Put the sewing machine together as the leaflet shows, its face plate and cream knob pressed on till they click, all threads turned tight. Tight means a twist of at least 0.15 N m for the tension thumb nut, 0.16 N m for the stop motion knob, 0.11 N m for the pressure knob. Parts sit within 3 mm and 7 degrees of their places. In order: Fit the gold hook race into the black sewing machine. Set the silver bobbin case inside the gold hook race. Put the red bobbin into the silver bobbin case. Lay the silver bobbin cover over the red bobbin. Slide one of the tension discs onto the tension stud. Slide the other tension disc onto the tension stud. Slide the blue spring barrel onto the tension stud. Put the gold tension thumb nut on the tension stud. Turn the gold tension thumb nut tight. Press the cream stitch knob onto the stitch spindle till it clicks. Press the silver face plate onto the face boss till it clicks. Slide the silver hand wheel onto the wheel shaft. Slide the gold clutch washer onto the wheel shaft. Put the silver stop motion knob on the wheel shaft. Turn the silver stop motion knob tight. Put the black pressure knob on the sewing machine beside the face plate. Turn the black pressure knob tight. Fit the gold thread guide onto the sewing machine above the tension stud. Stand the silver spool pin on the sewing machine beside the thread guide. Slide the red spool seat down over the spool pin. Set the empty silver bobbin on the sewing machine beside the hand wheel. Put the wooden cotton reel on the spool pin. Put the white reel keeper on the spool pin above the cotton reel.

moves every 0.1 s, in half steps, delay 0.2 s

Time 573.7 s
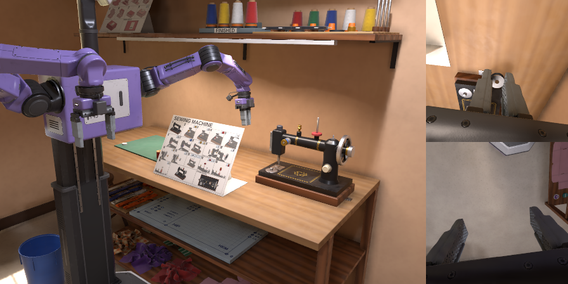C517 R418579497500600500564500577094e336519477 L552609675508598484577505564019e501526621

L560440347516558502500e469490416
L550442342516558502500e465492418
L539444344518556503500e464496419
L533448349516552502500e463498426
L522458376514544501500
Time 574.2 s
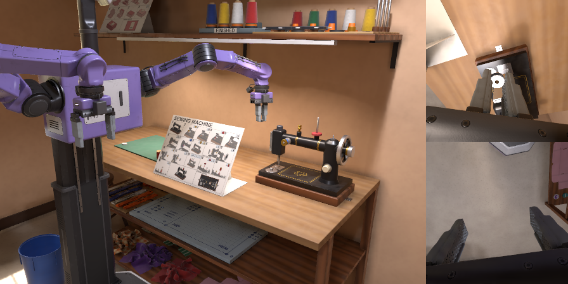C517 R418579497500600500564500577094e336519477 L564597646501600493596501529019e495525604

L515470405512532501500
L507482445507520500500
L503492472
hold
hold
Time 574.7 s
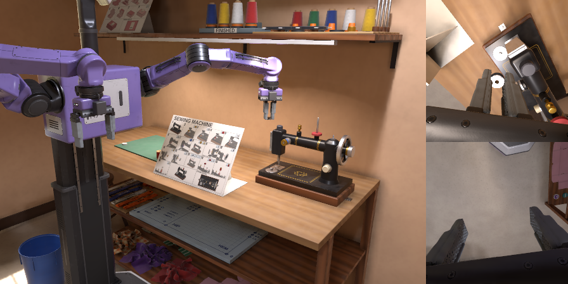C517 R418579497500600500564500577094e336519477 L567591628500600500600500508019e490525596

hold
hold
hold
B506500500
B517500500
B531500500
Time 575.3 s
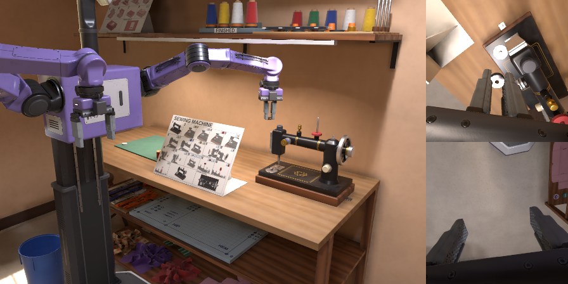C517 R418579497500600500564500577094e337519477 L567591627500600500600500508019e491525595

B543500500
B553500499
B560500499
B565500499
B567500500
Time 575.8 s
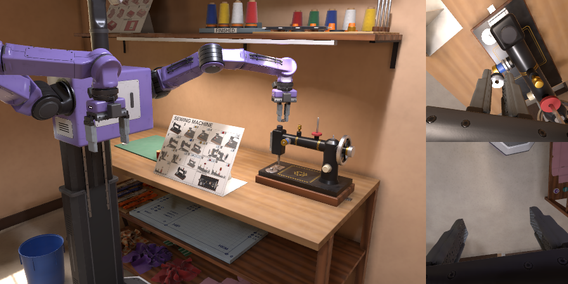C517 R436579482500600500564500577094e354519462 L585591612500600500600500508019e508525581

B567500500
B564500500
B559500500
B552500500
B542500500
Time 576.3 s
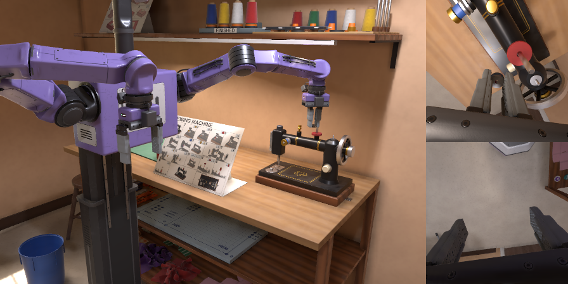C517 R462579460500600500564500577094e380519441 L611592591499600500600501508019e534525559

B530500500
B517500500
hold
hold
hold
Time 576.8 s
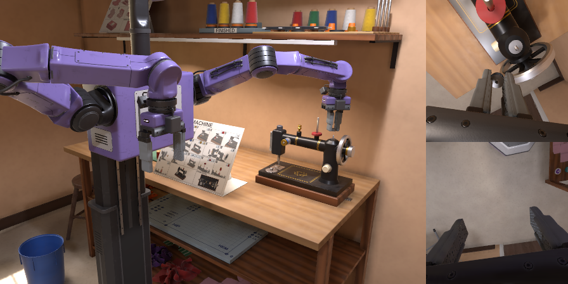C517 R472579451500600500564500577094e390519432 L622592581499600500600501508019e544525550

hold
hold
hold
hold
hold
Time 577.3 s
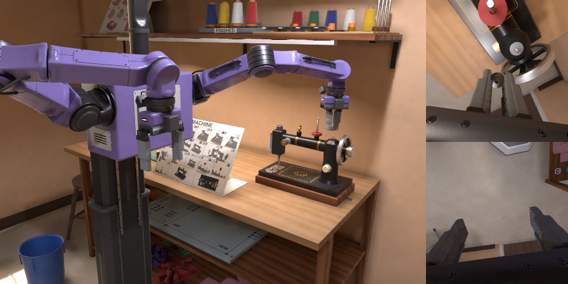C517 R472579452500600500564500577094e390519432 L621592582500600500600500508019e544525550

hold
hold
hold
L507502510
L513502523
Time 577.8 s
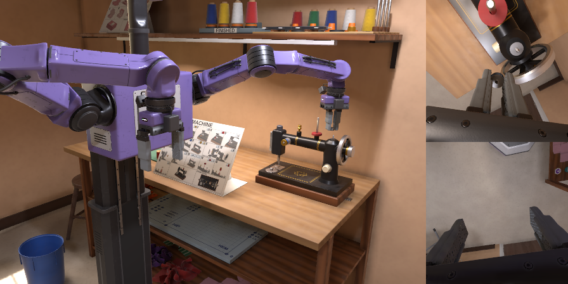C517 R472579452500600500564500577094e390519432 L621591582500600500600500508019e544525550

L524506541
L531514554
L531526552
L527532541
L517530523
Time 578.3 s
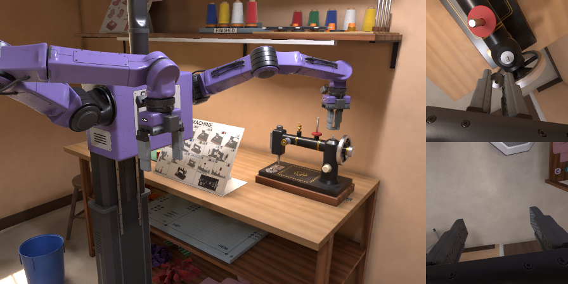C517 R472579452500600500564500577094e390519432 L625594590499600500600501508019e549526557

L506524512501498498500
hold
L499506502
L500502500500500500500
hold
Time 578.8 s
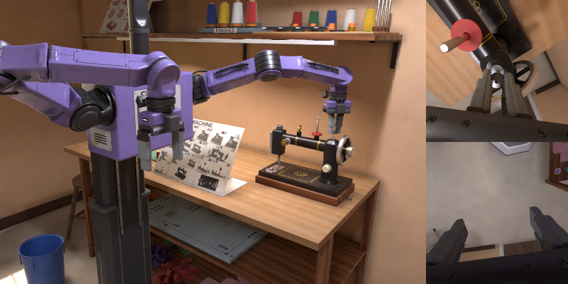C517 R472579452500600500564500577094e390519432 L627598592500600500600500509019e551529559

hold
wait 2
L499502502
L499506502e499508494
L499508502
L499510502
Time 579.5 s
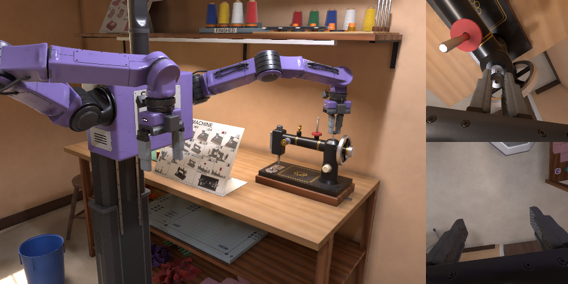C517 R472579452500600500564500577094e390519432 L627598592500600500600500509019e551529559

L500510500
L498510499
L498510499
L500510500
L500512500
